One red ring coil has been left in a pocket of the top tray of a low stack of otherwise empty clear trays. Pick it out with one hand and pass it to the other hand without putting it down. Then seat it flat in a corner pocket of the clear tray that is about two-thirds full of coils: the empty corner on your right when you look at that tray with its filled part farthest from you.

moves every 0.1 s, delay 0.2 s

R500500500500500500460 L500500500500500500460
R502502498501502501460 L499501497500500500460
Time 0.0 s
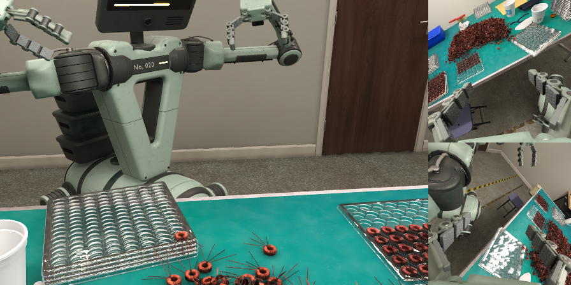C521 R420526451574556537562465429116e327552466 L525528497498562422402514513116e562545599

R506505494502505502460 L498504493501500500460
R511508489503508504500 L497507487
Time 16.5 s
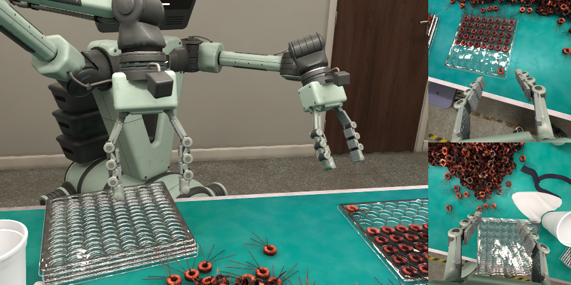C521 R476565375504598480402500479080e395496420 L563578432527585454414500449070e559548541

done
